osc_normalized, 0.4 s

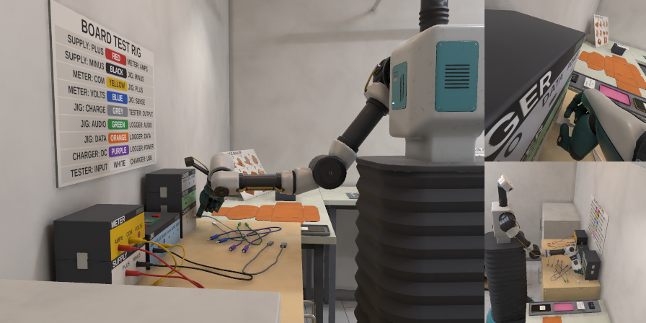R 592 -329 910, 40 -3 -92, -9 -100 -1, 4, tips 16 33 107, 18 59 109, 7 45 63, -10 43 56, -22 42 51. Base. Camera 470 990 1198, -2 -100 -8, -100 2 -1

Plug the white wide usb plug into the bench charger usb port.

[0.003, 0.001, -0.009, -0.020, -0.173, -0.008, 1.00, 0.000, 0.000, 0.000, 0.000, 0.000, 0.000, 0.000, 0.000, 0.000, 0.000, 0.000, 0.000, 0.000, 0.000, 0.000, 0.000, 0.000, 0.000]
